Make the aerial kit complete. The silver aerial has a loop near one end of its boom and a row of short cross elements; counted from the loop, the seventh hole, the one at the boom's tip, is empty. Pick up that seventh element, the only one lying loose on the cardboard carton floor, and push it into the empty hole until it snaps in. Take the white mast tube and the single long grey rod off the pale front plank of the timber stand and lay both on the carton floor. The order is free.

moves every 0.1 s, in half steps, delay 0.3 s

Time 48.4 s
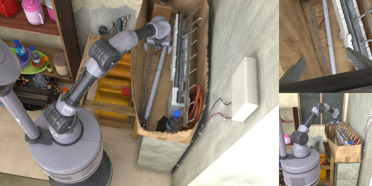C562 R547818486508597524599495486110e485737416

done
